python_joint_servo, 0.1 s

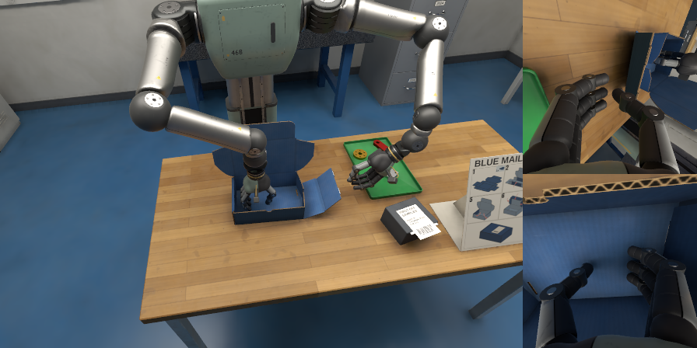R joints 78 15 -117 103 -63 -18 -89, 389 -48 21, 0 0 -100, -8 -100 0, 50, tips 0 -35 145, 23 34 147, 0 33 147, -23 33 147. L joints 65 73 -101 95 -42 33 -162, 406 299 81, -5 -71 -71, -6 -70 71, 6, tips 0 13 145, 23 -11 146, 0 -11 147, -23 -11 146. Torso joints 830. Base. Camera 1056 -104 869, -69 8 -72, 16 99 -4
right.servo_j([1.367, 0.260, -2.049, 1.790, -1.091, -0.308, -1.556])
right.gripper.move(0.050)
right.move_thumb(0.000, -0.035, 0.145)
right.move_index(0.023, 0.034, 0.147)
right.move_middle(0.000, 0.033, 0.147)
right.move_ring(-0.023, 0.033, 0.147)
left.servo_j([1.134, 1.272, -1.769, 1.666, -0.730, 0.574, -2.825])
left.gripper.move(0.006)
left.move_thumb(0.000, 0.013, 0.145)
left.move_index(0.023, -0.011, 0.146)
left.move_middle(0.000, -0.011, 0.147)
left.move_ring(-0.023, -0.011, 0.146)
torso.move(0.830)
base.move(0.000, 0.000, 0.000)

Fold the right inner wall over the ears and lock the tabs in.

right.servo_j([1.349, 0.261, -2.060, 1.773, -1.065, -0.321, -1.576])
right.gripper.move(0.056)
right.move_thumb(0.000, -0.039, 0.146)
right.move_index(0.023, 0.031, 0.147)
right.move_middle(0.000, 0.035, 0.148)
right.move_ring(-0.023, 0.034, 0.147)
left.servo_j([1.075, 1.220, -1.776, 1.587, -0.667, 0.637, -2.842])
left.move_thumb(0.000, 0.013, 0.144)
left.move_index(0.023, -0.011, 0.147)
left.move_middle(0.000, -0.011, 0.146)
torso.move(0.829)
